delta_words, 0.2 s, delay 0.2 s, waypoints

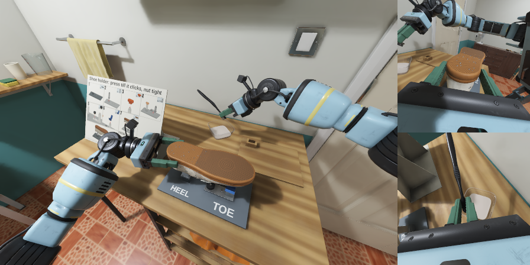R 107 324 519, -60 68 42, 61 6 79, 12. L -66 325 295, 99 1 -14, -14 2 -99, 76. Base. Camera 466, 0 64 77, 100 0 0

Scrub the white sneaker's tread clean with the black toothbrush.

R left 5 up 37 near 47 tipnear 8 cw 16 tipright 2 close 12 L right 0 tipaway 0 close 10 B500500500
